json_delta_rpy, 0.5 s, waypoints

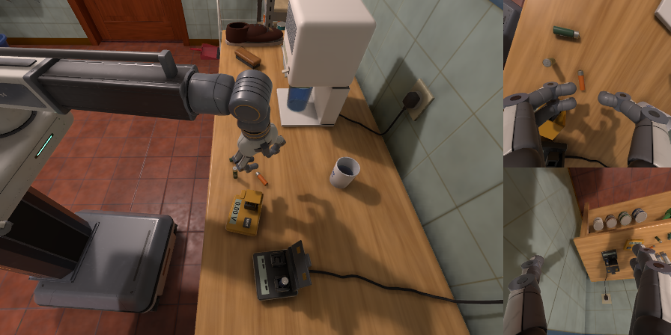R 439 -252 338, 34 -7 -94, 9 99 -4, 126, tips 0 -75 146, 12 74 147, -12 74 147. L 750 105 96, 11 19 -98, 85 50 19, 28, tips 0 23 129, 12 -22 130, -12 -22 130. Camera 738 -251 589, -2 56 -83, 100 6 2

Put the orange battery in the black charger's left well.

{"right": {"position": {"x": 0.0, "y": 0.1, "z": 0.0}}, "left": {"position": {"x": -0.1, "y": 4.1, "z": -77.3}, "rotation": {"roll": -9.0, "pitch": 4.1, "yaw": 7.8}, "thumb": {"thumb_x": 0.0, "thumb_y": -1.5, "thumb_z": 0.0}, "index": {"index_x": 0.0, "index_y": 1.5, "index_z": 0.0}, "middle": {"middle_x": 0.0, "middle_y": 1.5, "middle_z": 0.0}}}
